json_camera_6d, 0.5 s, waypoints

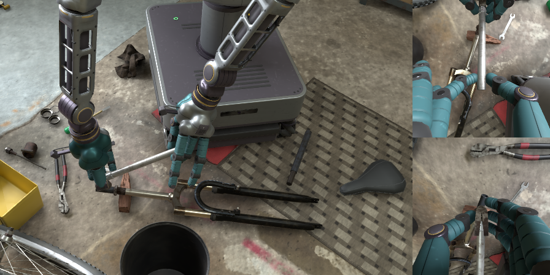R -350 134 1521, 3 62 78, -27 -75 61, 22, tips 0 -26 232, 37 21 234, 0 25 235, -37 21 234. L -107 44 1508, -42 66 62, -25 -75 62, 15, tips 0 24 231, 37 -137 228, 0 -19 234, -37 -124 232. Camera 1402, 7 -64 -76
{"right": {"position": [-0.350, 0.134, 1.521], "rotation": [-0.961, 0.234, -0.147, -0.275, -0.746, 0.607], "gripper": 0.022, "thumb": [0.000, -0.026, 0.232], "index": [0.037, 0.021, 0.234], "middle": [0.000, 0.025, 0.235], "ring": [-0.037, 0.021, 0.234]}, "left": {"position": [-0.107, 0.044, 1.508], "rotation": [-0.871, -0.101, -0.481, -0.254, -0.746, 0.615], "gripper": 0.015, "thumb": [0.000, 0.024, 0.231], "index": [0.037, -0.137, 0.228], "middle": [0.000, -0.019, 0.234], "ring": [-0.037, -0.124, 0.232]}}

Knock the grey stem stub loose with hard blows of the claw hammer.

{"right": {"position": [-0.355, 0.117, 1.498], "rotation": [-0.961, 0.234, -0.147, -0.274, -0.746, 0.607], "gripper": 0.006, "thumb": [0.000, -0.012, 0.227], "index": [0.037, 0.014, 0.231], "middle": [0.000, 0.013, 0.231], "ring": [-0.037, 0.014, 0.231]}, "left": {"position": [-0.107, 0.044, 1.507], "rotation": [-0.865, -0.105, -0.490, -0.257, -0.746, 0.615], "gripper": 0.000, "thumb": [0.000, 0.006, 0.224], "index": [0.037, -0.142, 0.224], "middle": [0.000, 0.009, 0.221], "ring": [-0.037, -0.124, 0.232]}}
